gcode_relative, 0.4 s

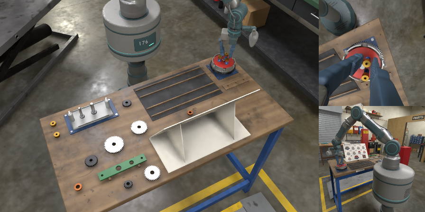R 552 293 85, 1 0 -100, 70 71 0, 24. Base. Camera 1384 -624 1084, -55 32 -77, 52 86 -1

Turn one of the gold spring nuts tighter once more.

G91 G1 X-1.7 Y-1.8 Z-0.5 A0.3 B0.4 C0.0 S0.0
